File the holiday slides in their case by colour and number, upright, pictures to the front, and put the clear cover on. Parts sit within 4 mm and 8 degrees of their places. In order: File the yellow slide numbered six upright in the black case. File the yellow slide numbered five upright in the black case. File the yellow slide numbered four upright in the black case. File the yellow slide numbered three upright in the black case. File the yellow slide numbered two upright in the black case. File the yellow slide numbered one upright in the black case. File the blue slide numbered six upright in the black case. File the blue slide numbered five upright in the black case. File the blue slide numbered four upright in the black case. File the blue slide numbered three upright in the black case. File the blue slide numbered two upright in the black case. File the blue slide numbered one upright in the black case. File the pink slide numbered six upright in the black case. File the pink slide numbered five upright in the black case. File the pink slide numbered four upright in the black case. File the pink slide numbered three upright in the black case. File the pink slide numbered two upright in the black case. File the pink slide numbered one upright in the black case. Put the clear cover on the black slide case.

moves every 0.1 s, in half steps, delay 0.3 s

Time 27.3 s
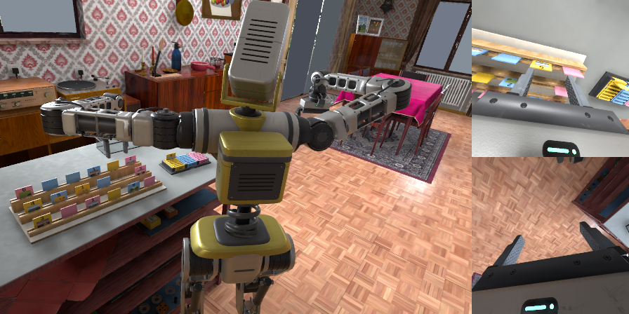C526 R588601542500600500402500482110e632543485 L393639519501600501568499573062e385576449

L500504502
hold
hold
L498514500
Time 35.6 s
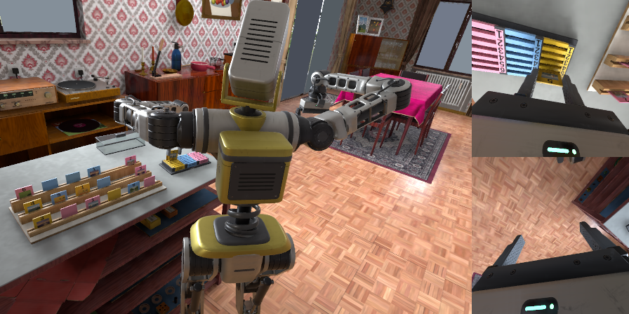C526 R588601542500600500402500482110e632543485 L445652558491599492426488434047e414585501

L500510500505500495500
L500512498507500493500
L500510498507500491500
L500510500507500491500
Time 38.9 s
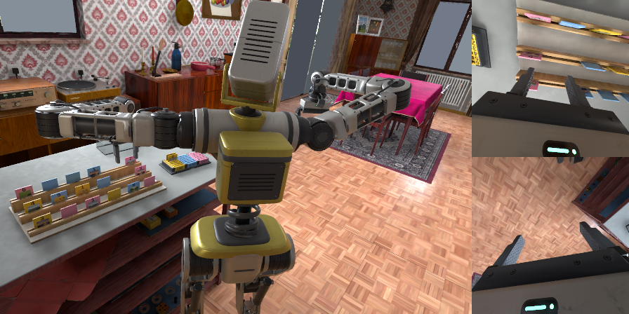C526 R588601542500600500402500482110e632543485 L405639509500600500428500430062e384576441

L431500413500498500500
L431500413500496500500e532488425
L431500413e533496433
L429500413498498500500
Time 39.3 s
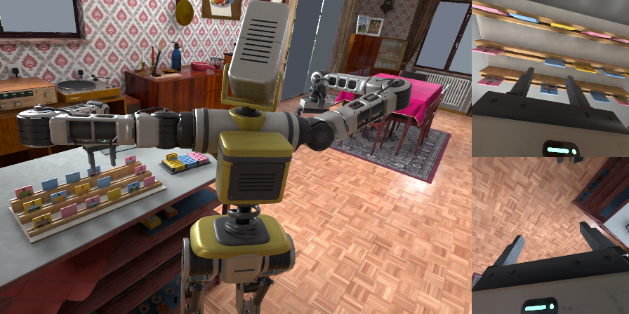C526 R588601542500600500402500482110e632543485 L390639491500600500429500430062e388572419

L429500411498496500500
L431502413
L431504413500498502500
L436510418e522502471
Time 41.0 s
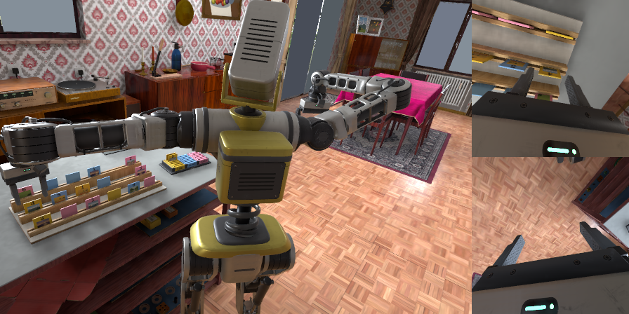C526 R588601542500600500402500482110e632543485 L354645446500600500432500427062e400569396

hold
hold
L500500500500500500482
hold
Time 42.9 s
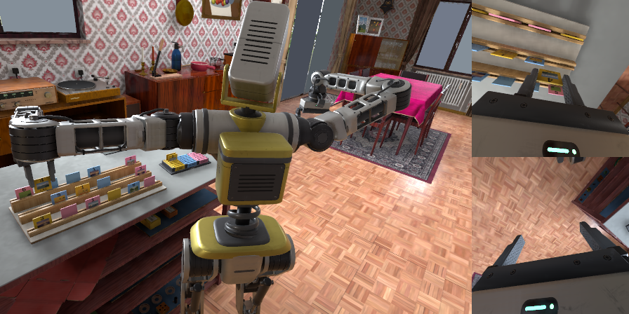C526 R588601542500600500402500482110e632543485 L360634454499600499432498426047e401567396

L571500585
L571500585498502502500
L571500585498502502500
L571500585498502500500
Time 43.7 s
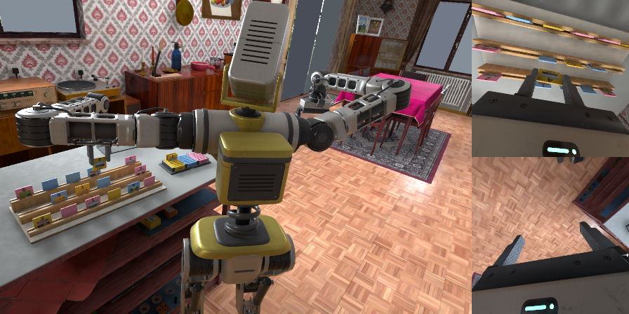C526 R588601542500600500402500482110e632543485 L392631492496600496430494429047e388571420

L569502585498502502500e500510611
L571500585e513512615
L571498585498502502500
L571500583498504502500
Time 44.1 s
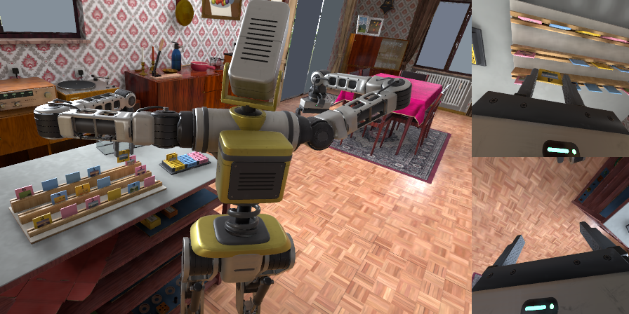C526 R588601542500600500402500482110e632543485 L406631508494600495429492430047e384576443

L571502585
L571502585500502500500
L571504585500504502500
L571510583500504502500
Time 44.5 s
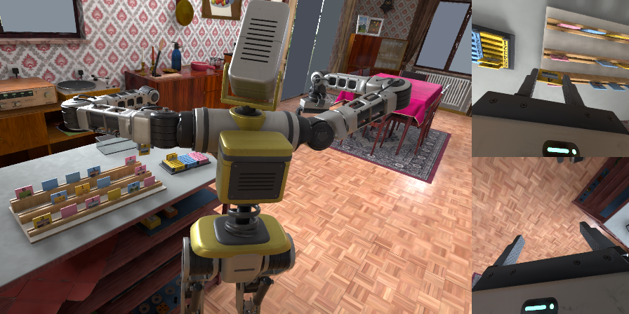C526 R588601542500600500402500482110e632543485 L423631528492599493427489432047e389578468

L568526579
L559540572500502500500
L540552551e549516545
L522556527
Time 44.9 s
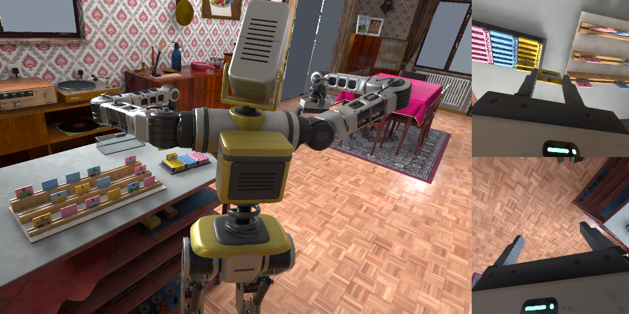C526 R588601542500600500402500482110e632543485 L437633544491599492426488434047e401581489

L508548511
L500536502
L498528500
L500524500
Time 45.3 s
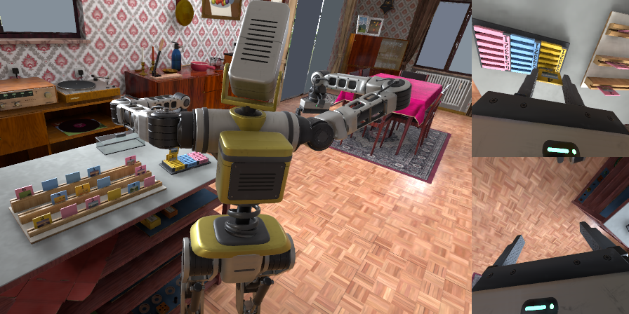C526 R588602542500600500402500482110e632543485 L446643555491599492426488434047e412584499

L500514500
L500506498
hold
hold
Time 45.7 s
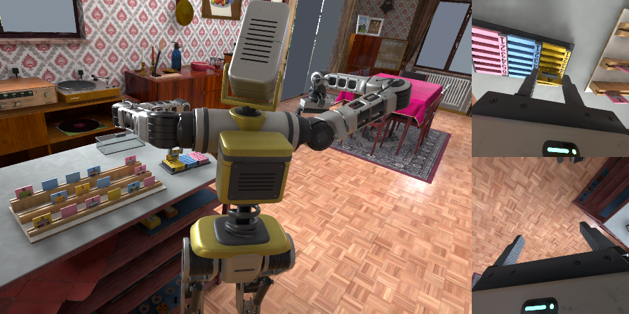C526 R588601542500600500402500482110e632543485 L446649556491599492426488434047e413588499

hold
L500502500
L500506498
L502510498
L504510501
L505510503
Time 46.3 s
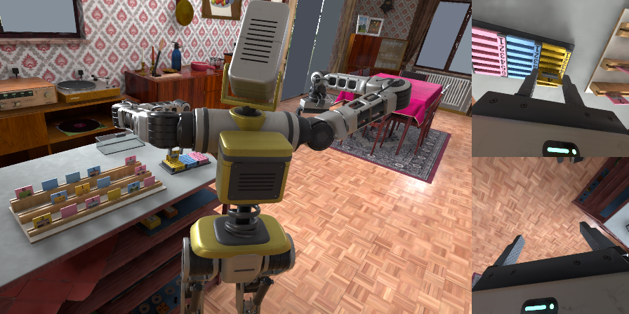C526 R588601542500600500402500482110e632543485 L446650556491599492426488434047e413588499

L500510500
L500512498502502498500
L498510498505502495500
L498510498507500493500
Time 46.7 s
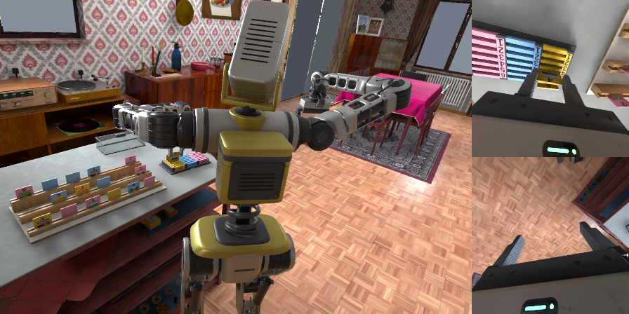C526 R588601542500600500402500482110e632543485 L447652556491599492426488434047e413589499

L498510498507500493500
L498510498507500493500
L498510498505500491500
L500508498505500493500
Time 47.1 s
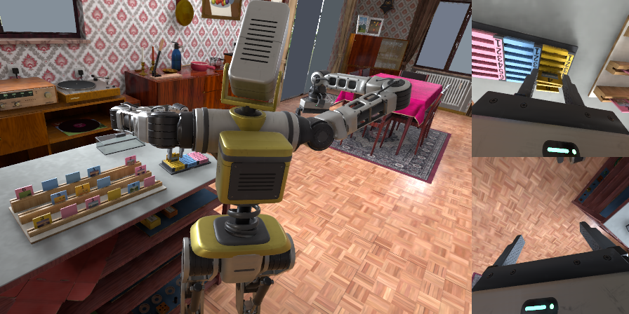C526 R588601542500600500402500482110e632543485 L446654555494600495425492434047e411590497

hold
L500500500
hold
hold
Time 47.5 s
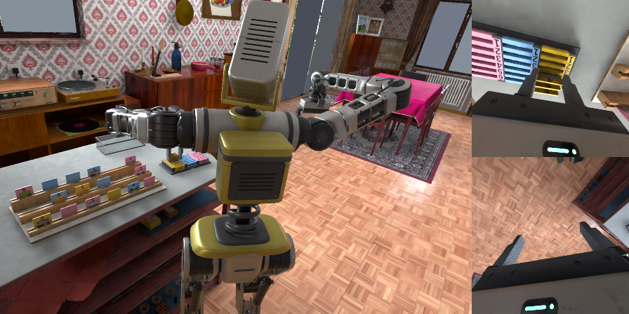C526 R588601542500600500402500482110e632543485 L446657555499600500425499434047e409592494

L500500500500500500510
L500500500500500500506
hold
hold
L500494500
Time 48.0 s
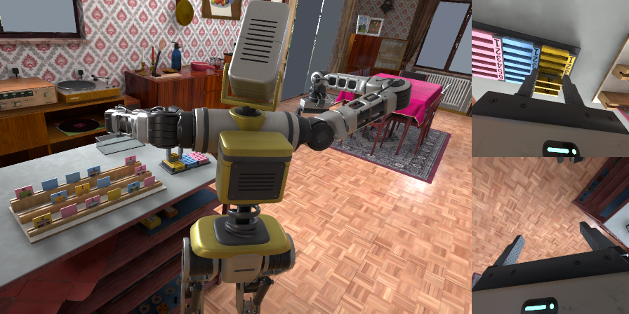C526 R588601542500600500402500482110e632543485 L446657555499600500425500434047e408592494

L500480500
L497462494
L490448485
L477446465e465470471
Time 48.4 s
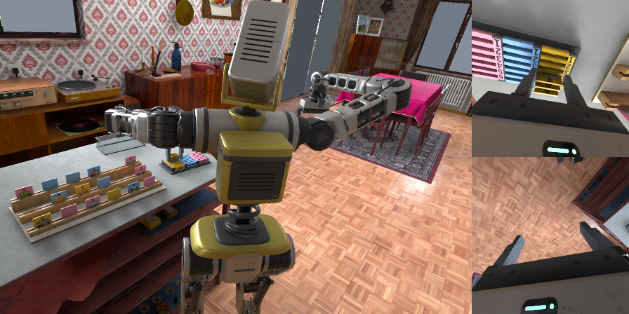C526 R588601542500600500402500482110e632543485 L446656555499600500425500434053e408592494

L461456437500498500500e448472445
L447472415e438480422
L440484408
L440492406498498498509
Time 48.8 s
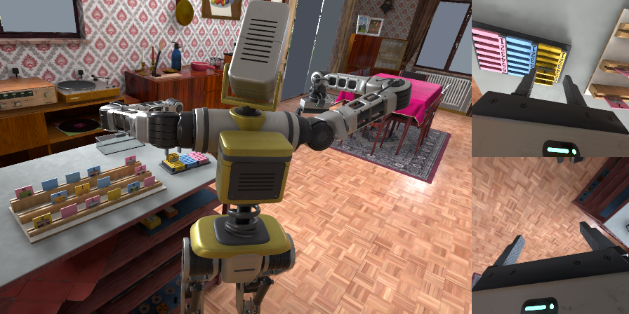C526 R588601542500600500402500482110e632543485 L444646551499600500425500434053e404587491

L440498406498496498500
L440500406
L440500406500498500500
L442500405500498500500
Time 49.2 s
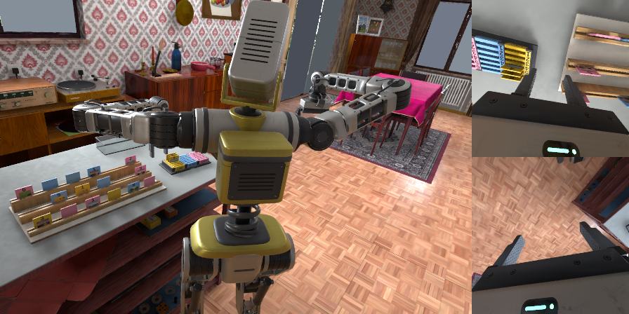C526 R588601542500600500402500482110e632543485 L431642532500600500426500433053e391583472

L442500405498496500500
L440500406
L440500406
L440500406500498500500
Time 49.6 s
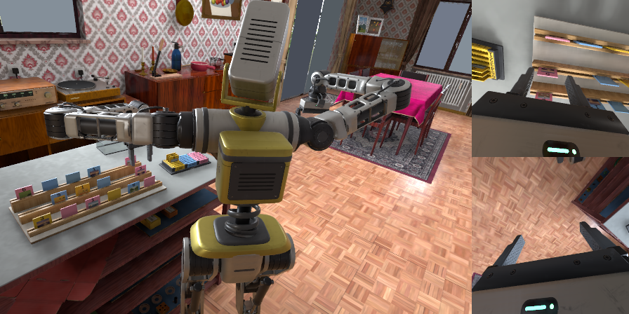C526 R588601542500600500402500482110e632543485 L418642512500600501427501432062e385579448

L440498406500496500500
L440498406e540468397
L442500405498498500500
L440500408498496500500
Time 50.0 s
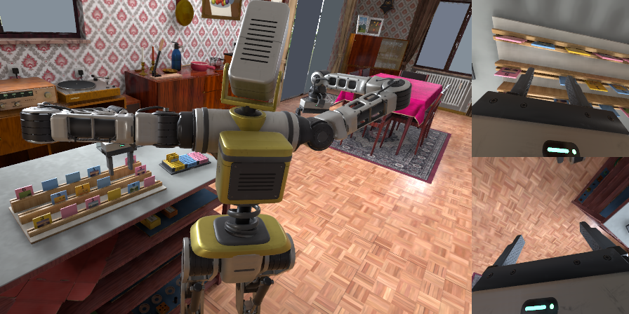C526 R588601542500600500402500482110e632543485 L405642492500600500428500430062e387571424

L440500406
L440500406500498500500
L440500406500498500500e552484442
L440500406e549490448
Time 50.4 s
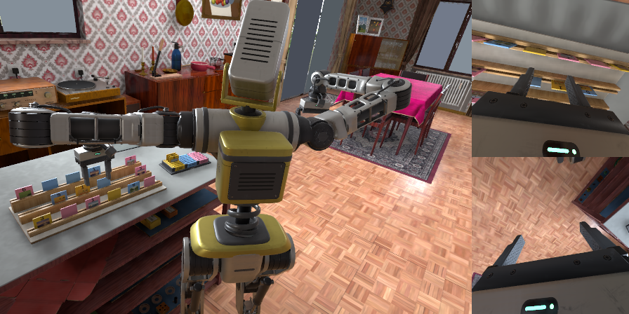C526 R588601542500600500402500482110e632543485 L392642472500600500430500429062e396564403

L440504408500498500500e541494462
L445510411e532498471
L450518422
L463524443
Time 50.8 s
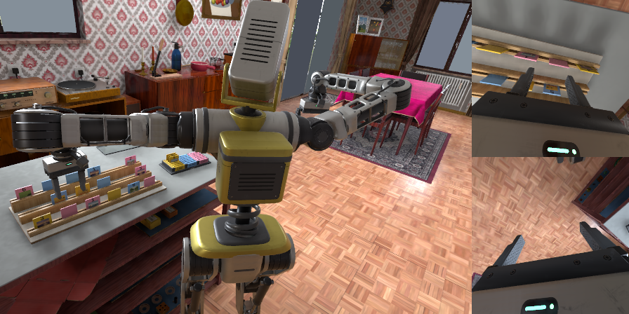C526 R588601542500600500402500482110e632543485 L379642451500600500431500428062e407560390

L480526471498498502500
L493522491
hold
L500504500500500500500
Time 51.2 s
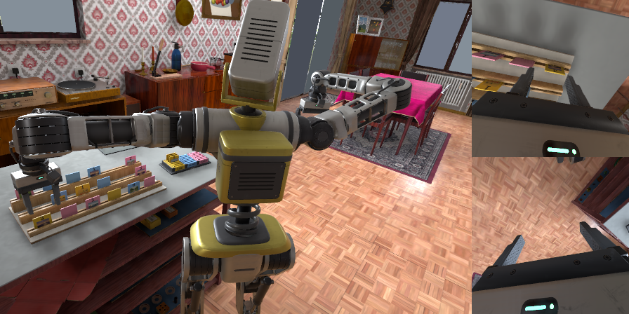C526 R588601542500600500402500482110e632543485 L369645435501600500432501427062e412560386

hold
hold
hold
L500514502
L498528502
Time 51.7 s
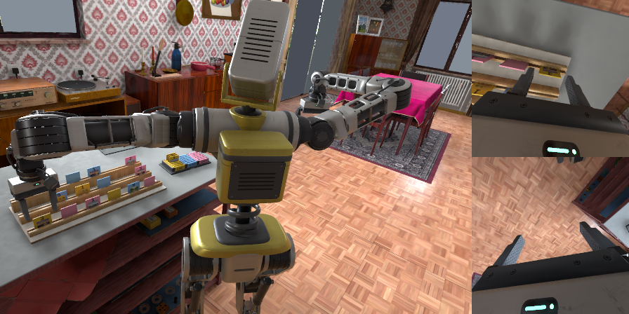C526 R588601542500600500402500482110e632543485 L368648433500600500432500427062e411561386

L498532500
L498528500
L500516500
L500506500
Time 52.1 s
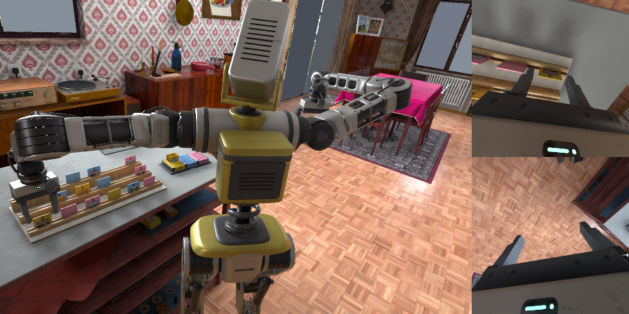C526 R588601542500600500402500482110e632543485 L368652434500600500432500427062e410562387

hold
L500500500500500500482
hold
hold
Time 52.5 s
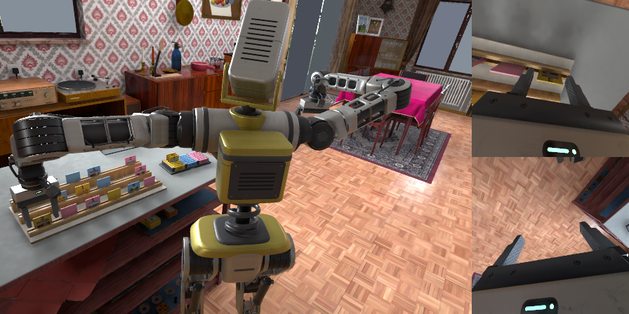C526 R588601542500600500402500482110e632543485 L368655434500600500432500427062e409563388

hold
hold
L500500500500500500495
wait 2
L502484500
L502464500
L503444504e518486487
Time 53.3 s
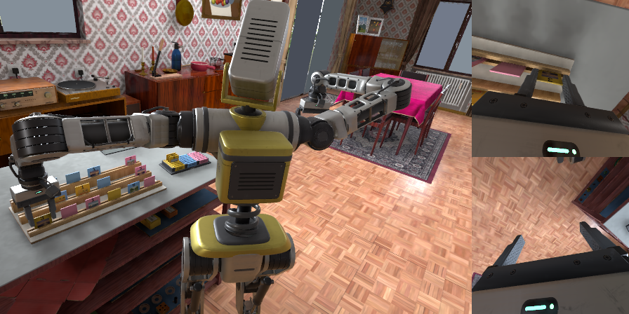C526 R588601542500600500402500482110e632543485 L368655434500600500432500427047e409563388

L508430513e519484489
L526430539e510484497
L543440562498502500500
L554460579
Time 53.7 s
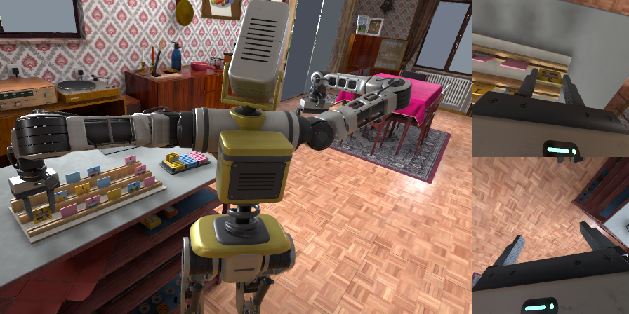C526 R588601542500600500402500482110e632543485 L368646434500600500432500427048e411561386

L559480588498502502500
L560492592498502502500
L560498592498502500500
L560500590498504500500e444524559
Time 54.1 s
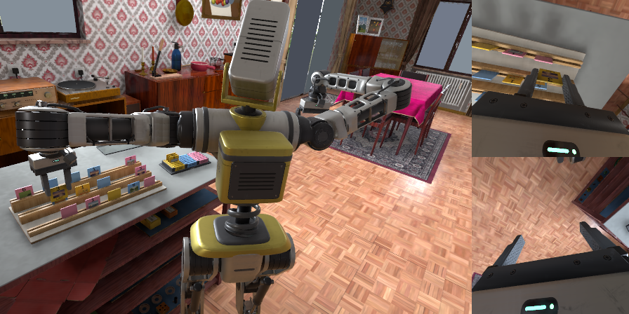C526 R588601542500600500402500482110e632543485 L378635448499600499431498427047e411557387

L562500590e443532569
L562500592498502502500e442532577
L562502592498502502500e444536591
L562502590498502502500e450544602
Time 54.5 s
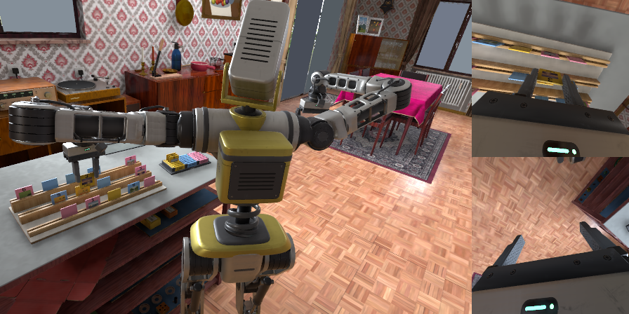C526 R588601542500600500402500482110e632543485 L391634468497600497430496429047e400559398

L562500590e459548609
L560500592500502502500
L562500592498504502500
L562500592
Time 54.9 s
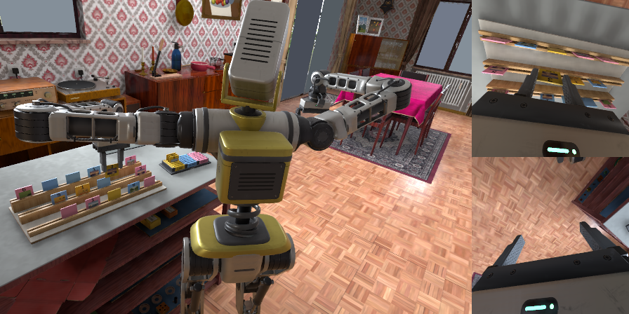C526 R588601542500600500402500482110e632543485 L403635485496600496429494430047e388568418

L562500592498502502500
L560500590498502502500
L562500592498504502500
L562500592
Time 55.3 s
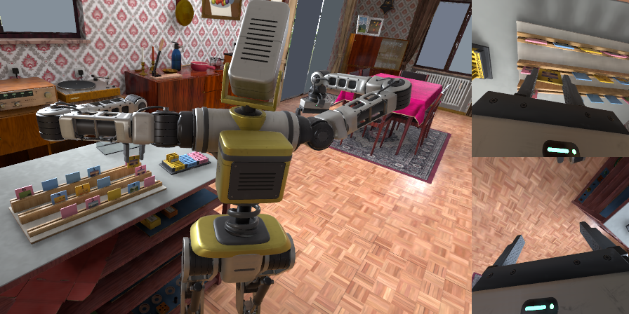C526 R588601542500600500402500482110e632543485 L418634507494600494428492431047e384578444

L562500590500504502500
L562502590
L562508590498502502500
L559518588
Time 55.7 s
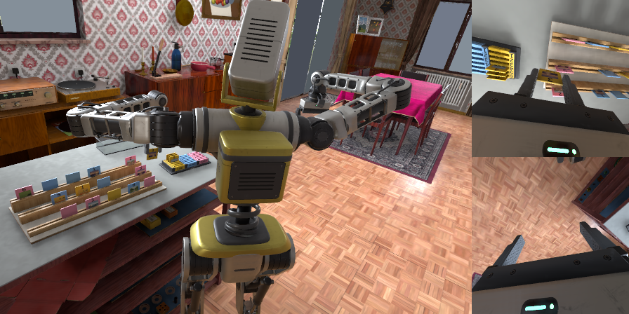C526 R588601542500600500402500482110e632543485 L431634527492599493427490433047e391585470

L556526583500502500500e565504573
L541538561
L524544537502502500500
L509544517
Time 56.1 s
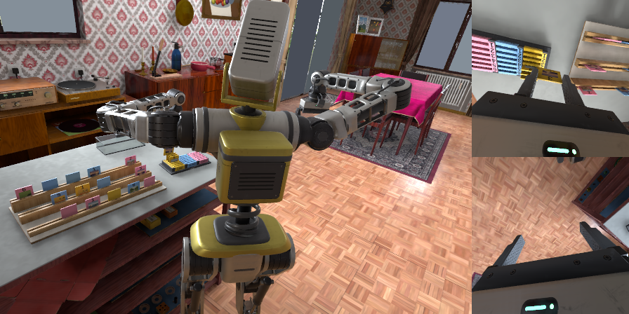C526 R588601542500600500402500482110e632543485 L443636544491599491426488434047e404588491

L503536506
L500530500
L500522498
L500514500
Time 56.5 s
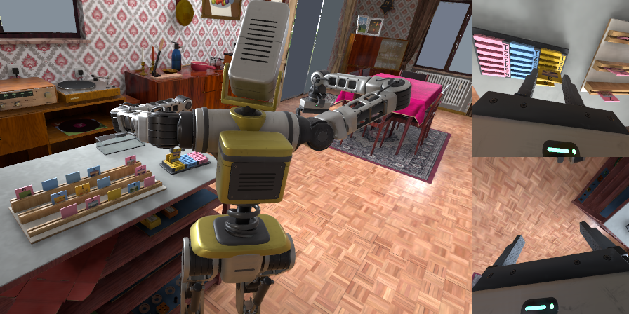C526 R588601542500600500402500482110e632543485 L449646553491599492425488435047e413591498

hold
hold
hold
L498500500
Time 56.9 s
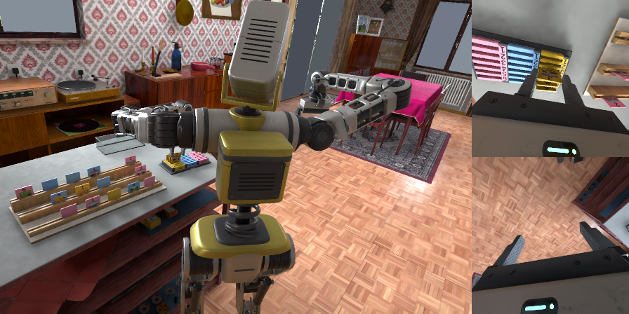C526 R588601542500600500402500482110e632543485 L449650553491599492425488435047e413593498

L498504500
L500506502500498502500
L503508504
L503508504500500500500
L500510500
L500512500503500495500
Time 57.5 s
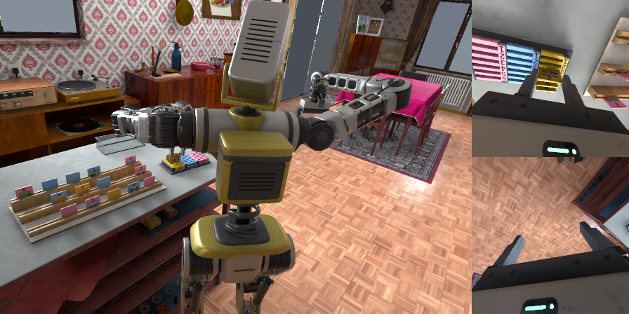C526 R588601542500600500402500482110e632543485 L449650553491599492426488434047e413593498

L498512498505500493500
L498510498507500493500
L498510498507500493500
L498510498507500493500
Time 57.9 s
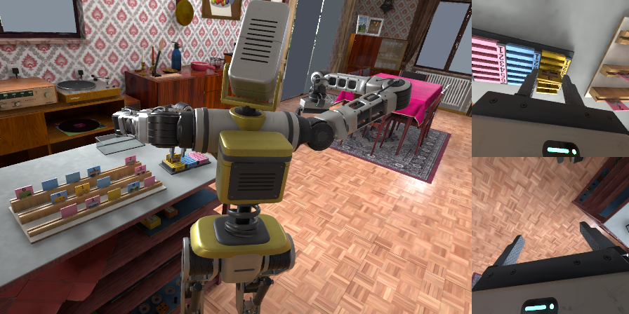C526 R587601542500600500402500482110e632543485 L449652553491599492426488434047e413594498

L498510498507500493500
L500508498505500493500
L500506500
L500506500500500500500
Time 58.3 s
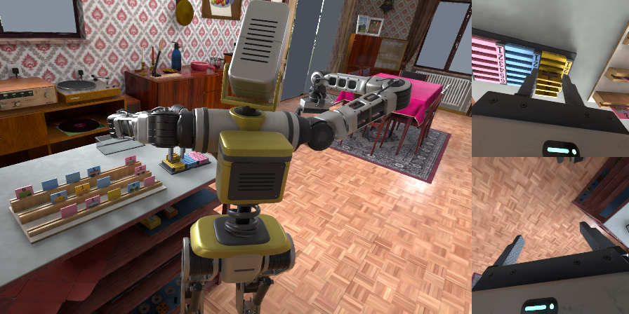C526 R588601542500600500402500482110e632543485 L448655553497600498425496434047e410596494

hold
hold
L500500500
hold
